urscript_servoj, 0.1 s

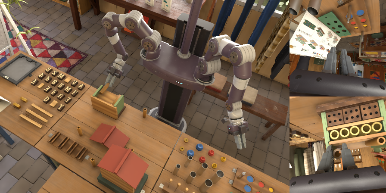R joints 82 49 47 108 -72 -66 -26, 281 -379 140, 87 3 -49, -3 100 0, 23. L joints 49 7 47 111 0 -35 0, 347 524 282, 50 58 -64, -76 65 1, 14. Torso joints 835. Base. Camera 1073 272 1352, -55 -25 -80, -49 87 6
servoj([1.4362, 0.8513, 0.8222, 1.8792, -1.2591, -1.1440, -0.4524]) # right
rq_move(193) # right
servoj([0.8616, 0.1264, 0.8233, 1.9389, 0.0046, -0.6172, -0.0087]) # left
rq_move(218) # left
set_torso([0.835])
set_base([0.000, 0.000, 0.0000])

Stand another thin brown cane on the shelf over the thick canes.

servoj([1.3785, 0.8954, 0.8120, 1.8238, -1.2213, -1.1559, -0.4243]) # right
rq_move(216) # right
servoj([0.8625, 0.1265, 0.8235, 1.9389, 0.0032, -0.6175, -0.0079]) # left
set_base([0.000, 0.000, -0.0002])
